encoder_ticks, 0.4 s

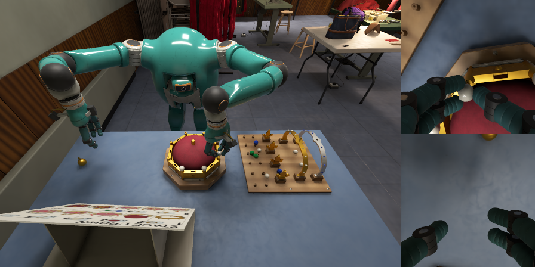R joints 112 65 -64 83 96 -103 -156, 577 -236 970, -1 -1 -100, -94 -34 1, 40, tips 0 -29 146, 12 28 147, -12 28 147. L joints 111 58 -70 83 -86 102 -4, 568 204 918, -7 9 -99, 59 -80 -12, 7, tips 0 13 145, 12 -11 146, -12 -12 146. Torso joints 386. Base. Camera 993 180 1421, -72 -7 -70, -8 100 -2
3320,2786,1320,2987,3143,875,278,40,0,-29,146,12,28,147,-12,28,147,3310,2713,1257,2987,1074,3209,2003,7,0,13,145,12,-11,146,-12,-12,146,386,0,0,2048

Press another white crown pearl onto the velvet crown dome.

3318,2785,1319,2987,3142,877,278,40,0,-29,146,12,28,147,-12,28,147,3328,2734,1237,3004,1101,3205,2048,0,0,4,141,12,-3,143,-12,-5,143,387,0,0,2048
